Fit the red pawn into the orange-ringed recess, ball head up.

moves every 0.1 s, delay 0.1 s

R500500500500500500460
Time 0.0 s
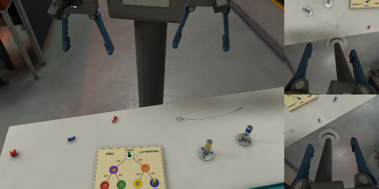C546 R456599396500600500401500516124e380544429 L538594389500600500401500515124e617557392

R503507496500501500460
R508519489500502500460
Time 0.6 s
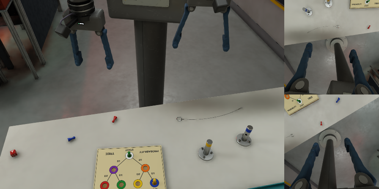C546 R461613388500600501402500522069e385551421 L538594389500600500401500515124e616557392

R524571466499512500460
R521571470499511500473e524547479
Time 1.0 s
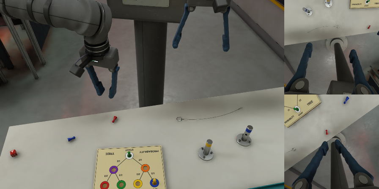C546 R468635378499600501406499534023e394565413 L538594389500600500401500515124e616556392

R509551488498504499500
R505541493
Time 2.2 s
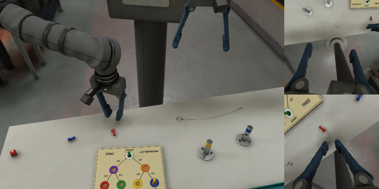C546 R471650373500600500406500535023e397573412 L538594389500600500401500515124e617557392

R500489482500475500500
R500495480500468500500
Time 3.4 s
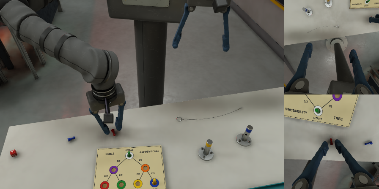C546 R471652361500600500407500463023e404569408 L538594389500600500401500515124e616557392

R501507500500501500500
R501514500500502500500
R501517500
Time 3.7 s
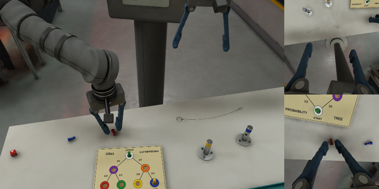C546 R471652361500600500407500464023e404570408 L538594389500600500401500515124e617557392

R500515500
R500509500
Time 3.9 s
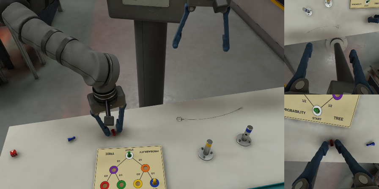C546 R471655361500600500406500465023e405572407 L538594389500600500401500515124e617557392

hold
hold
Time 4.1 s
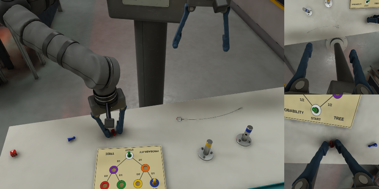C546 R471657361500600500406500465023e405572408 L538594389500600500401500515124e616557392

R500502500500500500490
R500502500500500500490
R500502500500500500490
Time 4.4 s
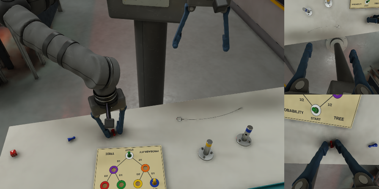C546 R471657361500600500406500465023e405572408 L538594389500600500401500515124e617557392

hold
R500501500500500500495
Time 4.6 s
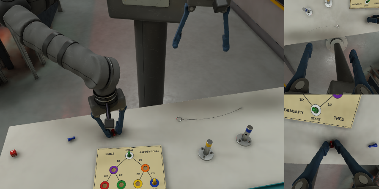C546 R471657361500600500406500465013e405572407 L538594389500600500401500515124e617557392

hold
hold
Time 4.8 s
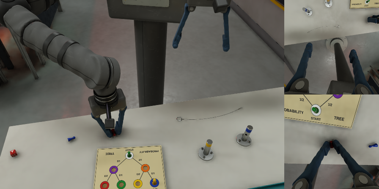C546 R471657361500600500406500465013e405572408 L538594389500600500401500515124e617557392

hold
hold
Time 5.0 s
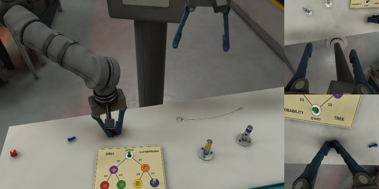C546 R471657361500600500406500465011e405572408 L538594389500600500401500515124e617557392

hold
R500499500
R500495500
R500489500
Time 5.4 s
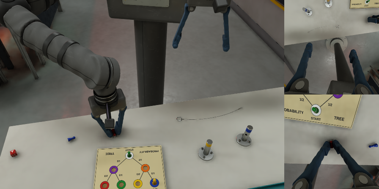C546 R471657361500600500406500465011e405572408 L538594389500600500401500515124e617557392

R500481499
R500481499
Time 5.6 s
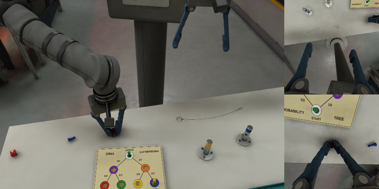C546 R471654361500600500406500465011e404571408 L538594389500600500401500515124e617557392

R500486499
hold
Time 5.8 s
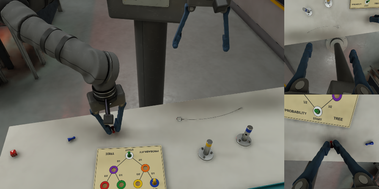C546 R471651360500600500406500465011e404569408 L538594389500600500401500515124e617557392

hold
hold
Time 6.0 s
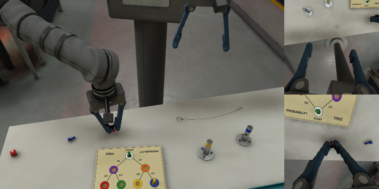C546 R471651360500600500406500465011e404568408 L538594389500600500401500515124e617557392

hold
R506494503500509500500
R512488506500518500500
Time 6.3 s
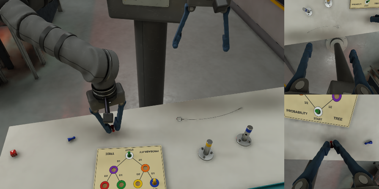C546 R471651361500600500406500466011e404568408 L538594389500600500401500515124e617557392

R516486507500529500500
R516489507500535500500e506505497
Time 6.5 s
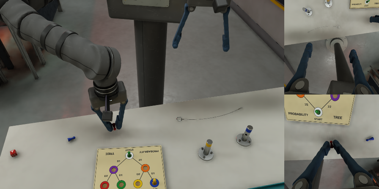C546 R474648362500600500402500479011e405568407 L538594389500600500401500515124e617557392

R514493506500538500500e506509498
R513496506500540500500
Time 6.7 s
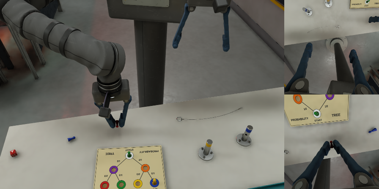C546 R476647363500600500400500500011e406569407 L538594389500600500401500515124e617557392

R513497506500540500500
R513499506500541500500
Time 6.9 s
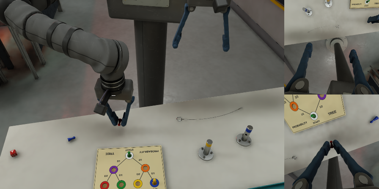C546 R478646364500600500402500522011e407570406 L538594389500600500401500515124e616557392

R513500505500540500500
R513502506500540500500
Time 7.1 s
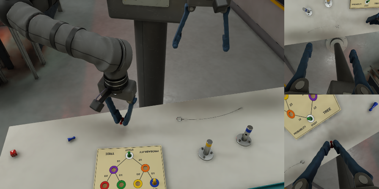C546 R480646365500600500410500543011e408572406 L538594389500600500401500515124e616557392

R512504505500540500500e507517499
R511506505500540500500
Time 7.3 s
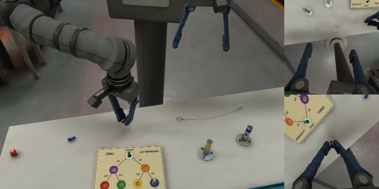C546 R482647366500600500421500561011e409574406 L538594389500600500401500515124e616557392

R511508505500540500500
R511512505500538500500
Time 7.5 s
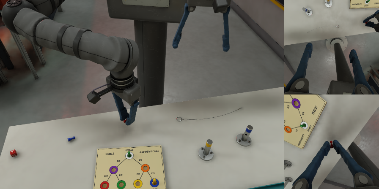C546 R484648366500600500437500577011e410577406 L538594389500600500401500515124e616557392

R511518505500531500500
R510524505500522500500
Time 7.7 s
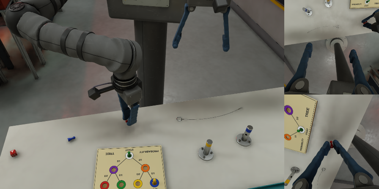C546 R486650367500600500453500588011e412580405 L538594389500600500401500515124e616557392

R507524503500513500500
R504520502
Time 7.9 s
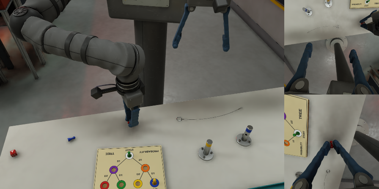C546 R487654368500600501461499592011e413583406 L538594389500600500401500515124e616557392

hold
R501506500
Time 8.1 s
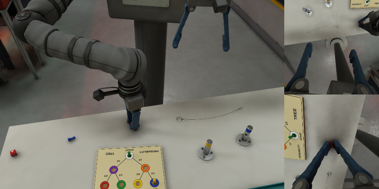C546 R487657368500600501463499593011e413585406 L538594389500600500401500515124e616557392

hold
hold
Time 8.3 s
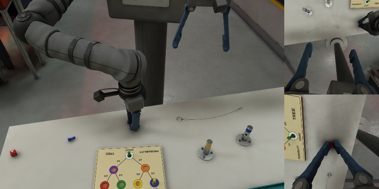C546 R487657368500600500463500593011e413585406 L538594389500600500401500515124e616557392

R500501500
hold
hold
R500501500500500500512
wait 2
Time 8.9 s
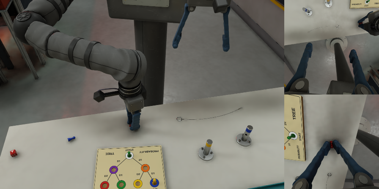C546 R487657368500600500463500593011e413585406 L538594389500600500401500515124e617557392

hold
hold
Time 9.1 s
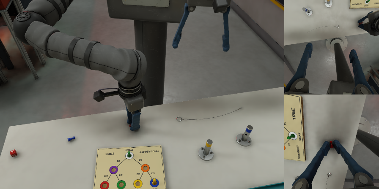C546 R487657368500600500463500593022e413585406 L538594389500600500401500515124e616557392

hold
R500498499500500498500
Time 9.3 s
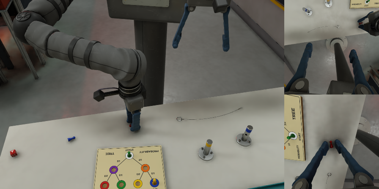C546 R487657368500600500463500593022e413585406 L538594389500600500401500515124e617557392

R499491499501500495500
R499485499504500489500
